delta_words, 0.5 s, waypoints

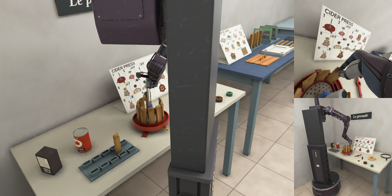R -35 518 1045, -18 98 2, -6 -3 100, 0, tips 13 31 105, 13 46 106, 5 37 57, -8 34 51, -18 34 46. Base. Camera 670, -4 47 88, 100 8 0

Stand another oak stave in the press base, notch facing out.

R left 1 down 8 away 3 tipaway 0t501506498i500498499m500500500r500500501l500500500 B500500500
